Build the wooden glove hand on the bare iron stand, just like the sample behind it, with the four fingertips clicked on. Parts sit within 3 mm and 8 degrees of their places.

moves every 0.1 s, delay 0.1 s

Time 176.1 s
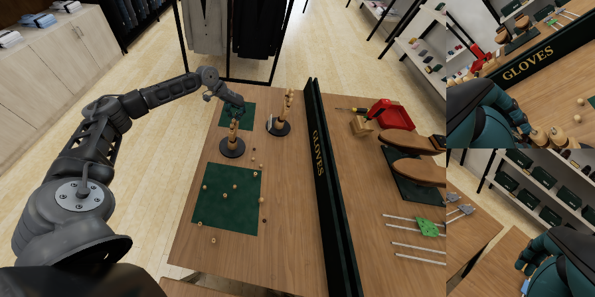C556 R622599179500600500600500493056t515511624i524582625m506582625r490541566e557551098 L514638386504600499400504505010t514466624i524441626m505441624r490457556e415590339 E553556

Li500492500m501492501r500503506
Li500495500m501496501r500502508
L500498500
L500488500r500500504
L500477498
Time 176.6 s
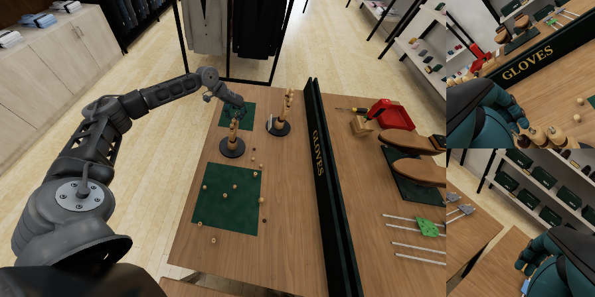C556 R622599179500600500600500493056t515511624i524582625m506582625r490541566e557551098 L514638386504600499400504505027t515474624i524432625m506432625r490460564e415590339 E553556

L496469490500503500500
L492470479500507500500
L486483464501510500500
L483499453501512500500
L481511447500513501500
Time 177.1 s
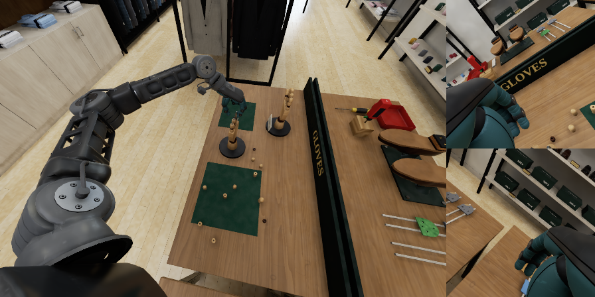C556 R622599179500600501600500493056t515511624i524582625m506582625r490541566e557551098 L512626378504600500401504513028t515475624i524432625m506433625r490460566e409584338 E553556

L482517448500515501500
L482520449500516501500
L482522450500517500500
L482522450500517500500
L483524451500518500500
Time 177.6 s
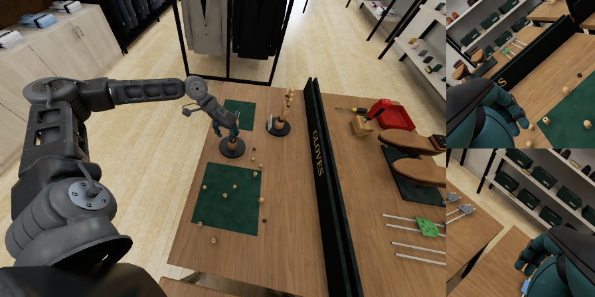C556 R622599179500600501600500493056t515511624i524582625m506582625r490541566e557551098 L502633351503600500408503538028t515475624i524432625m506433625r490460566e397570334 E553556

L483524451500518501500
L483525451500519501500
L483525452501519501500
L483526452501518500500
L483527452501517500500
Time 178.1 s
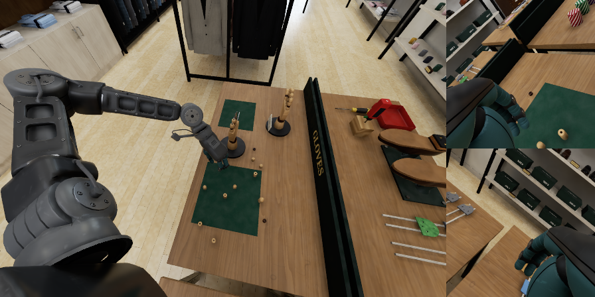C556 R622599179500600500600500493056t515511624i524582625m506582625r490541566e557551098 L493646326502600500425501566028t515475624i524432625m506433625r490460566e395565332 E553556

L483527452500517501500
L483528453500517501500
L484528453500517501500
L484529454501515500500
L484530455501514500500
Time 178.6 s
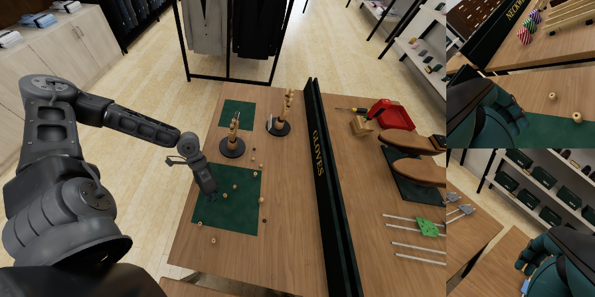C556 R622599179500600500600500493056t515511624i524582625m506582625r490541566e557551098 L484660302501600501448500585028t515475624i524432625m506433625r490460566e396570333 E553556

L485530459500512501500
L488528464500510501500
L492524475500507500500
L495519486500504500500
L498514495
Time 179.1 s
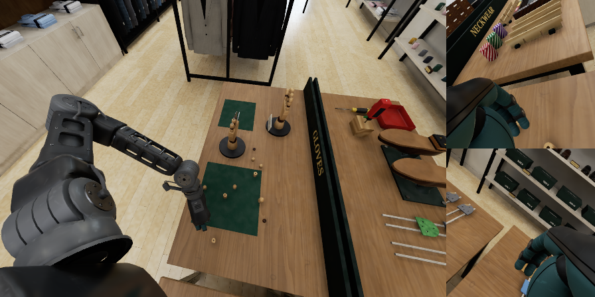C556 R622599179500600500600500493056t515511624i524582625m506582625r490541566e557551098 L477674282501600501466500594028t515475624i524432625m506433625r490460566e398584332 E553556

L500510499
L500505500
hold
hold
hold
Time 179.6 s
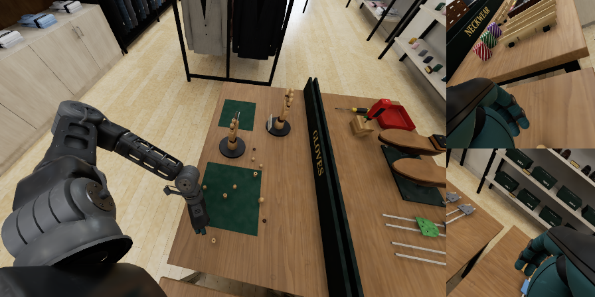C556 R622599179500600500600500493056t515511624i524582625m506582625r490541566e557551098 L477679281501600501467500594028t515475624i524432625m506433625r490460566e398588332 E553556

L499510501501500501500
L498521501502500501500e505512499
L498526500
L499524501501500501500t500497500i500505500m500505500
L499520501
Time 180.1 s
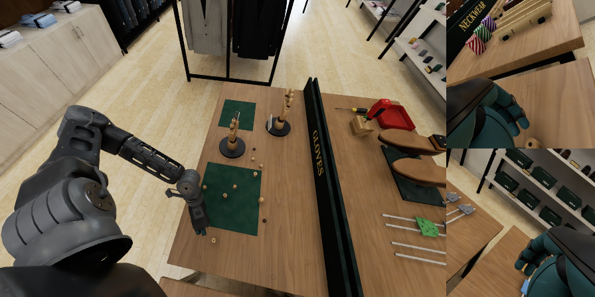C556 R622599179500600500600500493056t515511624i524582625m506582625r490541566e557551098 L476686281500600503467498594028t515475624i524432625m506433625r490460566e399592331 E553556

L500514500t500497500i500505500m500505500
L500507500t500497501i500505500m500505500
L500502500i500505500m500505500
Lt500496500i500505500m500505500
Lt500495500i500505500m500505500
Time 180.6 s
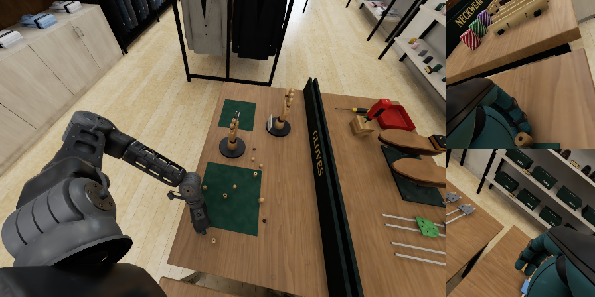C556 R622599179500600500600500493056t515511624i524582625m506582625r490541566e557551098 L476691282499600503467497594015t515470625i524440625m506441625r490460566e400596330 E553556

Lt500494500i500505500m500501500
Lt500496499i499502499m500502499
Lt501490496i498503498m499505497r500500499
Lt501484494i498506497m499509496r500500497
Lt501483494i498508497m499509495
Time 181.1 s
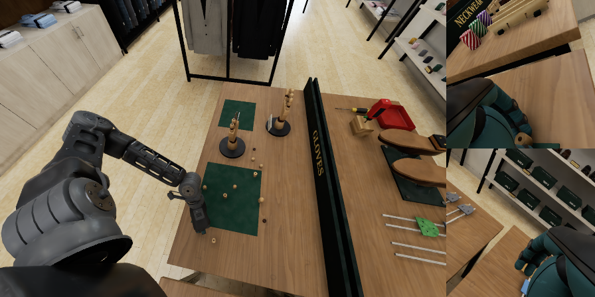C556 R622599179500600500600500493056t515511624i524582625m506582625r490541566e557551098 L476691281499600503467497594010t516467624i524442625m506443625r490460565e400596331 E553556

Lt501485495i498509497m500509496r500500497
Lr500500497
hold
Lr500500497
L500500502
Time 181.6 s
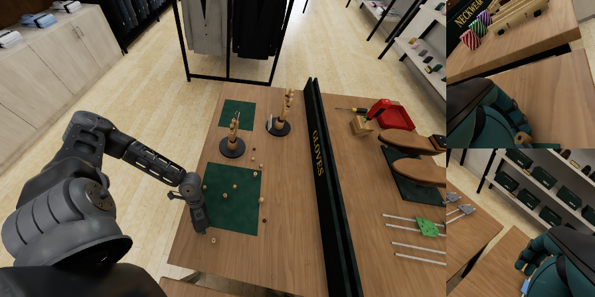C556 R622599179500600500600500493056t515511624i524582625m506582625r490541566e557551098 L476691281499600503467497594009t516466624i523443625m507443625r490460560e400596331 E553556

Lr500499497
hold
hold
L502490505t500486495m499510495r500499499
L503479510500498500500
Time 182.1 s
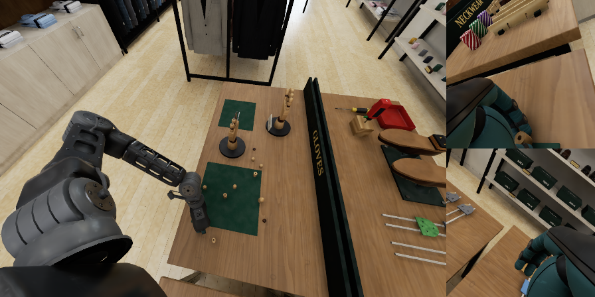C556 R622599179500600500600500493056t515511624i524582625m506582625r490541566e557551098 L476691282499600503467497594009t516466624i523443625m507443626r490459557e401596331 E553556

L507470521500495500500
L511467530500492499500t500488497i499507498m499507497r500499499
L515465539500490499500t499490497i499505498m499506497
L516464543499489499500r500499499
L517464546499487500500i499505498
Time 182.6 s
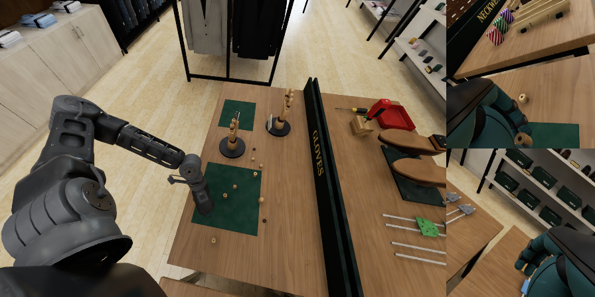C556 R622599179500600500600500493056t515511624i524582625m506582625r490541566e557551098 L481675296500600503456497590009t515467624i523443625m506444625r490457556e398584333 E553556

L517465546499486499500t500489497
L517467546499486499500m500505498
L517467547499485499500
L517468547499485499500
L517468547499484499500
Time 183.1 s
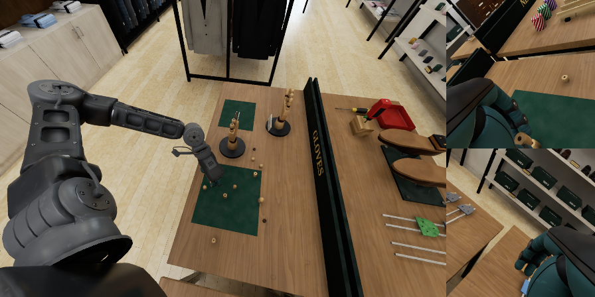C556 R622599179500600500600500493056t515511624i524582625m506582625r490541566e557551098 L490658319500600501435500576009t515467624i524443625m506444625r490457555e397573333 E553556

L517468547500484500500
L518468547500484500500
L518469547499484499500
L517469547499484499500
L517470548499485499500
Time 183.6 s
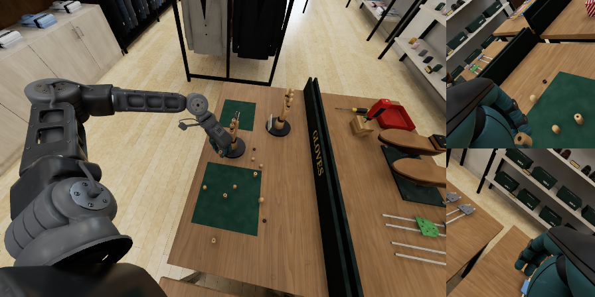C556 R622599179500600500600500493056t515511624i524582625m506582625r490541566e557551098 L499642343501600500416501555009t515467624i524443625m506444625r490457555e397572334 E553556

L518470548500486499500
L518471548500486499500t499489497m500506497
L518471548500487500500t499487496i499506498m500507497
L518473548500488500500t499489497m500506497
L518474548500489499500
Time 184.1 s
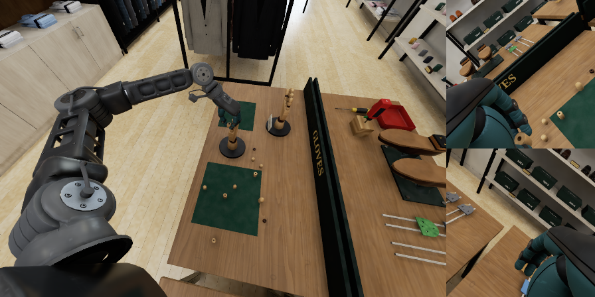C556 R622599179500600500600500493056t515511624i524582625m506582625r490541566e557551098 L508627368502600499406503533009t515467624i524443625m506444625r490457555e405581337 E553556

L516480543500491499500t500487496m500507497
L513488535500493500500t501485495m500508496
L509498522t501484495i498507498
L504506511501498500500t500490497i499504498m500506497e507500502
L500510503i499505498
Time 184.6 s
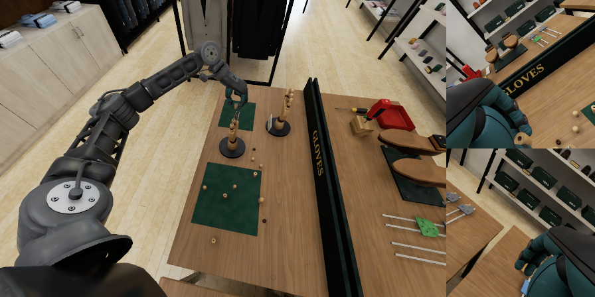C556 R622599179500600500600500493056t515511624i524582625m506582625r490541566e557551098 L515620386503600499402503521008t515467624i524443625m506444625r490457555e421589341 E553556

L499509501
L500506500
hold
hold
hold
hold
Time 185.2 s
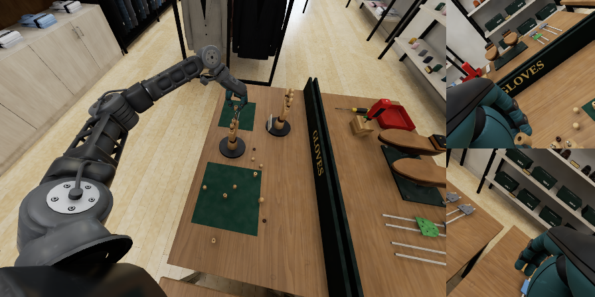C556 R622599179500600500600500493056t515511624i524582625m506582625r490541566e557551098 L515623386503600500402503521009t514467624i524443625m506443625r490457555e421589341 E553556

L500500499
hold
L500500499
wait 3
L500507500500499500500
L500514500
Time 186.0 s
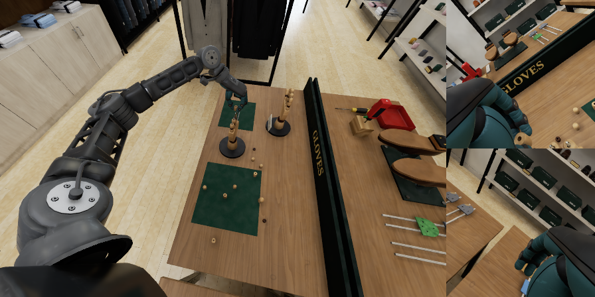C556 R622599179500600500600500493056t515511624i524582625m506582625r490541566e557551098 L515623386503600500402503521009t514467624i524443625m506443625r490457555e420589341 E553556

L500517500499499500500
L500514500
L500508500
hold
hold
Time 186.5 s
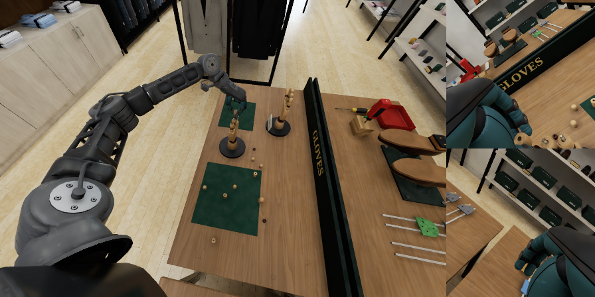C556 R622599179500600500600500493056t515511624i524582625m506582625r490541566e557551098 L515629386504600499402504519009t514467624i524443625m506443625r490457555e420590341 E553556

L500500500
L500501500
L500507500t501490497
L500513500500500501500t501492498i499504499m500505498
L500514500t500497499i500501499m500502499
L501510500t499501500i500499500m500499500
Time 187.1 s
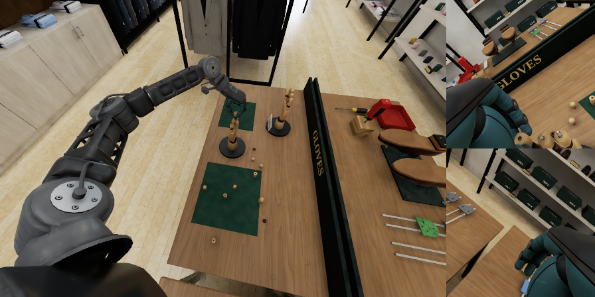C556 R622599179500600500600500493056t515511624i524582625m506582625r490541566e557551098 L515633386503600499402503519009t515467624i524443625m506443625r490457555e420591340 E553556

L500506500t499503500i500497500m500497500
Lt500505500i500495500m500495500
Lt500508500i500490500m500489500r500502504
Lt500504500m500491500r500501505
Lt500501500m500495500r500500507
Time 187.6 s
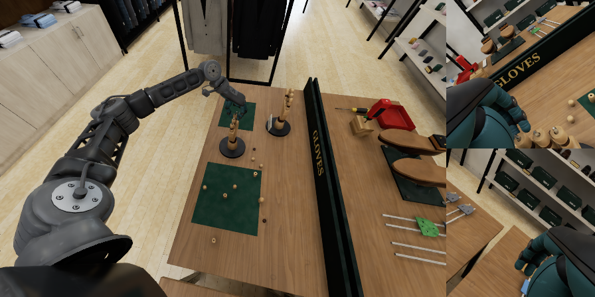C556 R622599179500600500600500493056t515511624i524582625m506582625r490541566e557551098 L515635386503600499402503519025t515474624i524435625m506435625r490458558e420592340 E553556

L500498500i500499500r500501506
L500488500r500501505
L500478497
L498476484501502500500r500501502
L495483468501504500500
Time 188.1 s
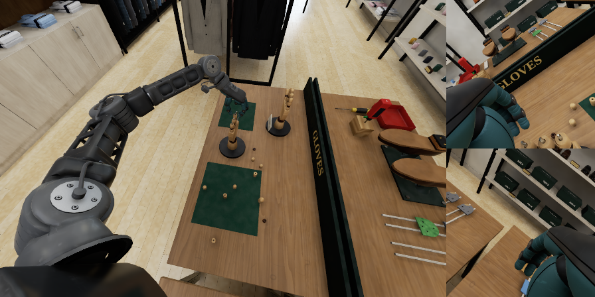C556 R622599179500600500600500493056t515511624i524582625m506582625r490541566e557551098 L515629385503600499402503519027t515474624i524432625m506432625r490459565e420591340 E553556

L492499455500505501500
L492514450500505501500
L493524449500506500500
L493528451500507500500
L493531453499507501500
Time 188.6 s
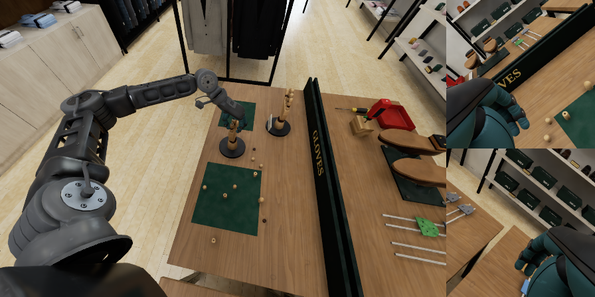C556 R622599179500600500600500493056t515511624i524582625m506582625r490541566e557551098 L511633362502600500404502529027t515474624i524432625m506432625r490460566e407584337 E553556

L493532453499507501500
L493533454500507500500
L493533454500507500500
L493534455500507501500
L494535456500506501500
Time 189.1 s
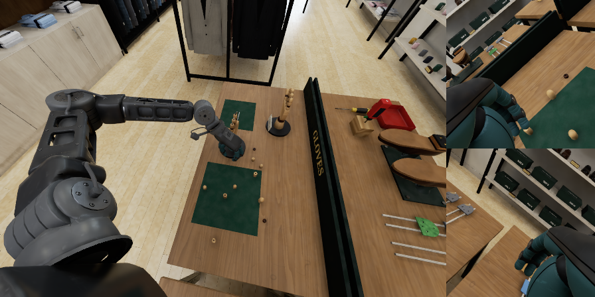C556 R622599179500600500600500493056t515511624i524582625m506582625r490541566e557551098 L507650338501600500408501540027t515474624i524432625m506432625r490460566e401580335 E553556

L494537456500506500500
L494537458500506500500
L495536462500505501500
L496534468500504501500e505517499
L497528478500503500500
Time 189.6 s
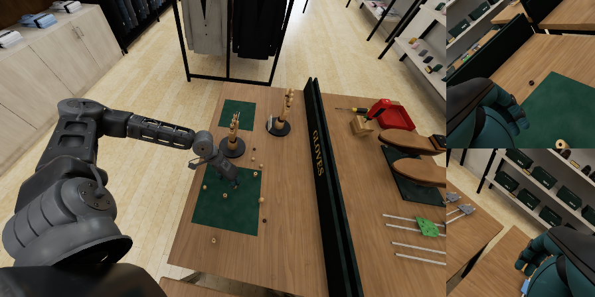C556 R622599179500600500600500493056t515511624i524582625m506582625r490541566e557551098 L504668317500600500413500549027t515474624i524432625m506432625r490460566e401587334 E553556

L498520489
L499514496
L500510499
L500506500
hold
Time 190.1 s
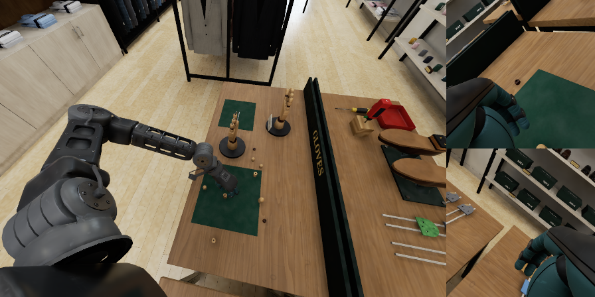C556 R622599179500600500600500493056t515511624i524582625m506582625r490541566e557551098 L504677312500600500414500551027t515474624i524432625m506432625r490460566e403592334 E553556

hold
hold
L499509499
L497519498500501500500
L497525498
L499524499t500495500i500504500m500505500
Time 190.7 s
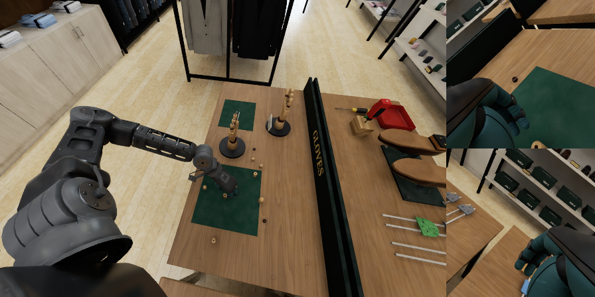C556 R622599179500600500600500493056t515511624i524582625m506582625r490541566e557551098 L503681312500600500414500551027t515474624i524432625m506432625r490460566e404594333 E553556

L500519500
L500513500m500505500
L499507500t500496500i499504500m500505500
Lt500496500m500505500
Lt500496500i500504500m500505500
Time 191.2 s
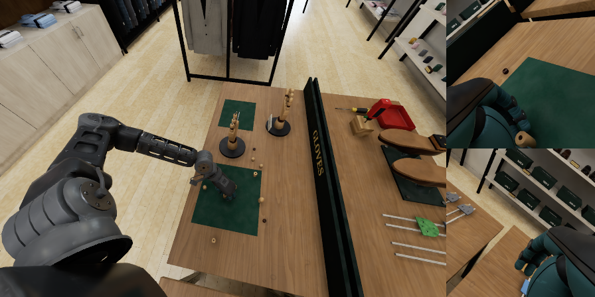C556 R622599179500600500600500493056t515511624i524582625m506582625r490541566e557551098 L503689312500600500414500552016t515469624i524437625m506438625r490460566e405599332 E553556

Lt500498500i500504500m500505500
Li500499500m500501499
Lt501492498i499502499m500503498r500500499
L500500500t502485495i499504498m500505497r500500497
Lt502482494i499508498m499508497
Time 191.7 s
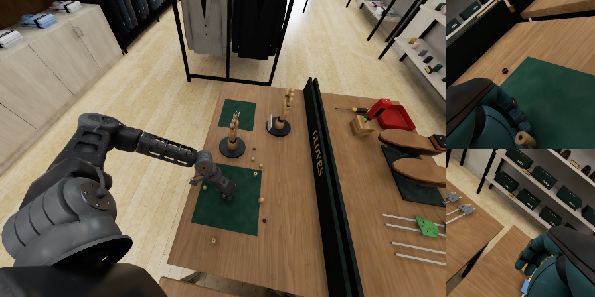C556 R622599179500600500600500493056t515511624i524582625m506582625r490541566e557551098 L503689312500600500414500552012t515467625i524439625m506442625r490460566e405599332 E553556

Lt501484494i499508497m499508496r500500497
Lt501485495i499509497m499509496r500500497
L500498500t500491497i499506498m500506497r500500497
L500490501m500506498r500500497
L501479503500499500500r500499497
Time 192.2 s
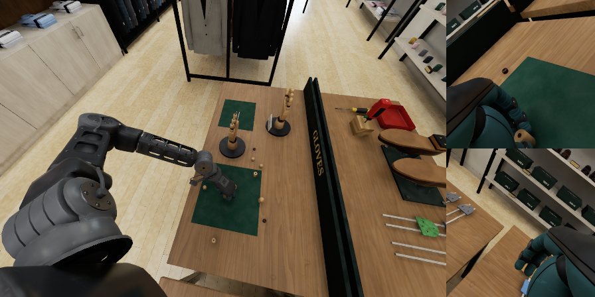C556 R622599179500600500600500493056t515511624i524582625m506582625r490541566e557551098 L503689312500600500414500552008t516464624i524440625m506442625r490460561e405599332 E553556

L502467510500498500500
L503459518500498500500
L504455527500497499500r500499498
L505455532499496499500
L505456536499496500500
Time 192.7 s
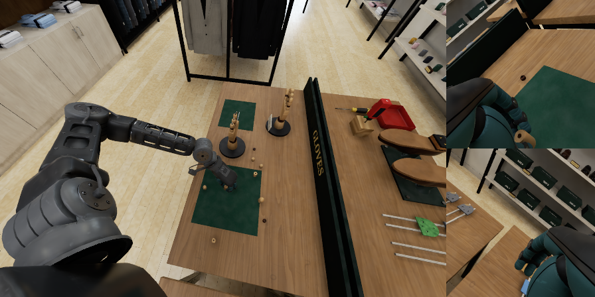C556 R622599179500600500600500493056t515511624i524582625m506582625r490541566e557551098 L504672318500600500413500549009t516465624i524440625m506443625r490459558e402589334 E553556

L506457538500496500500t499490497r500499499
L507459540500496500500
L507460541500495499500
L507461541500495499500
L506462542500495499500
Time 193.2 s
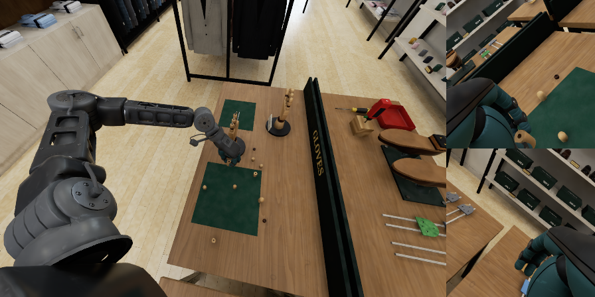C556 R622599179500600500600500493056t515511624i524582625m506582625r490541566e557551098 L507651338501600500409501542009t515465624i524440625m506442625r490457556e401581335 E553556

L507463543499495500500
L507464543499495500500
L508465544500495500500
L507466545501495499500
L507467546500496499500
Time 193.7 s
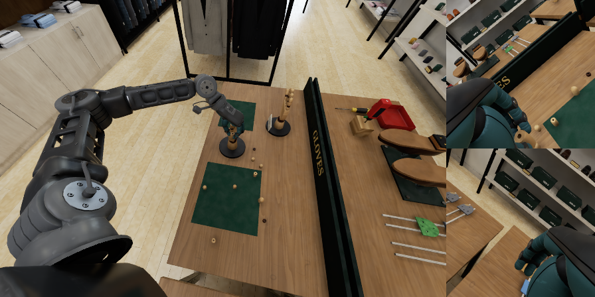C556 R622599179500600500600500493056t515511624i524582625m506582625r490541566e557551098 L511632360502600499406502534009t515465624i524440625m506443625r490457556e406583337 E553556

L508469546500496500500
L509473548500496500500e535507510
L509479547501497500500t500488496i498506498m500506497r500499500
L506493539501498500500t500487496i498507498m500507497
L505507528500498500500t500485495i498508498m500508496
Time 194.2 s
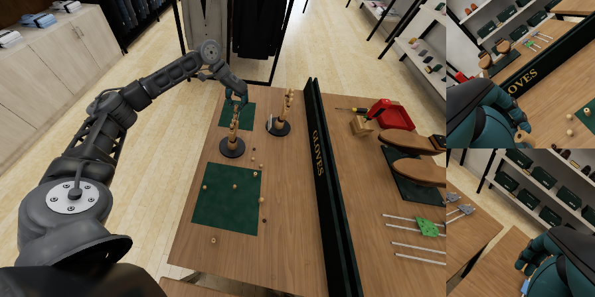C556 R622599179500600500600500493056t515511624i524582625m506582625r490541566e557551098 L515617384503600499404503527009t515465624i524440625m506443625r490457556e422588342 E553556

L502515515
L501514506t499490497i499506498m500505497
L500512501
L500509500
L500505500i499505498
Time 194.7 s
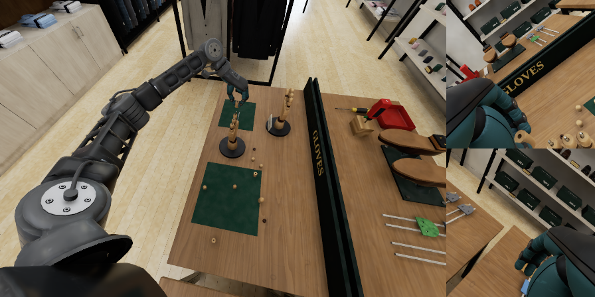C556 R622599179500600500600500493056t515511624i524582625m506582625r490541566e557551098 L516622392503600499403503525009t515465624i524440625m506442625r490457556e428590342 E553556

hold
hold
hold
L500508499501499501500
L501515499
